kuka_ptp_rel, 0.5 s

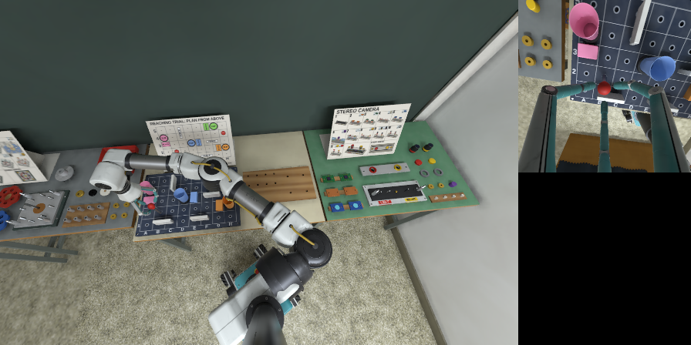R joints 93 -10 -87 41 -91 92 11, 606 199 143, 0 1 -100, -77 -64 0, 41, tips 0 -27 199, 23 14 199, -24 13 199. Torso joints 345. Base. Head -36 62. Camera 67 -39 1031, 37 -28 -89, -59 -81 0

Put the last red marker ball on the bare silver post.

PTP_REL {A1 5.11, A2 10.88, A3 3.74, A4 22.77, A5 4.21, A6 6.02, A7 12.59}
GRIP(41.4)
